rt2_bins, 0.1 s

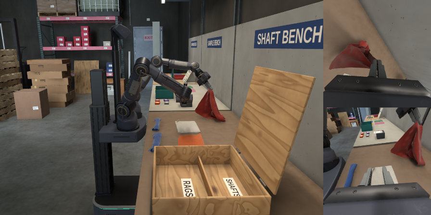R 455 -104 995, 4 89 -45, 100 -4 0, 30. L 690 129 1048, 53 -41 -74, 48 -57 66, 2. Base. Camera 296 -1852 1374, 0 97 -23, 100 0 -1

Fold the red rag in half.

0 128 130 128 130 127 128 186 124 130 137 138 125 135 255 128 128 128
